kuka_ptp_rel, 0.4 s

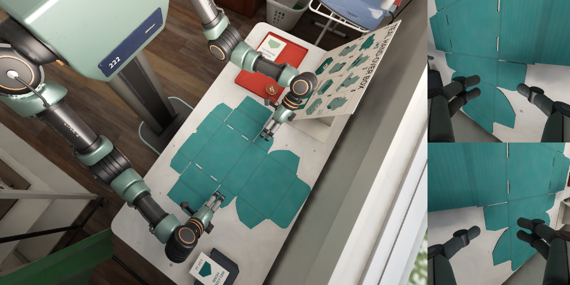R joints 25 12 73 44 -98 -88, 549 -203 67, 0 54 -84, 1 84 54, 59, tips 0 -39 137, 12 37 138, -12 37 138. L joints 25 5 74 38 -98 -87, 550 147 67, 0 -55 -84, 1 84 -55, 59, tips 0 38 137, 12 -38 138, -12 -38 138. Torso joints 713. Base. Camera 566 -174 853, -20 19 -96, 78 62 -4

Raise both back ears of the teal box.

R: PTP_REL {A1 0.06, A2 -0.05, A3 -0.24, A4 -0.07, A5 0.12, A6 -0.11}
R: GRIP(59.3)
L: PTP_REL {A1 0.07, A2 0.12, A3 -0.30, A4 0.09, A5 0.15, A6 -0.16}
L: GRIP(59.3)
SET_torso({t1 -3.2})
